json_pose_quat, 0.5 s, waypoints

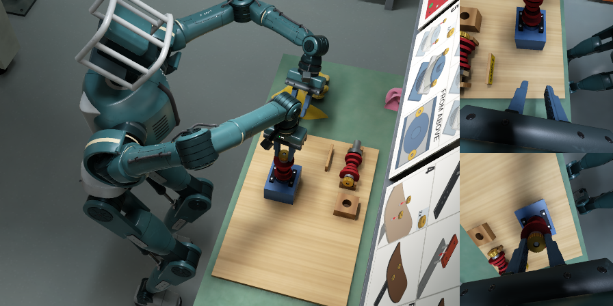R 482 -61 1043, 0 0 -100, -95 30 0, 30. L 502 138 1003, -17 -52 -84, -95 32 0, 31. Base. Camera 558 -1148 2521, -13 58 -80, 99 16 -4
{"right": {"position": [0.482, -0.061, 1.043], "rotation": [0.002, 0.591, -0.807, -0.001], "gripper": 0.030}, "left": {"position": [0.502, 0.138, 1.003], "rotation": [0.231, 0.559, -0.779, 0.166], "gripper": 0.031}, "base": [0.000, 0.000, 0.000]}

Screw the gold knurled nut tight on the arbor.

{"right": {"position": [0.482, -0.062, 1.043], "rotation": [0.005, 0.582, -0.813, -0.003], "gripper": 0.045}, "left": {"position": [0.502, 0.137, 1.003], "rotation": [0.231, 0.562, -0.776, 0.167]}}
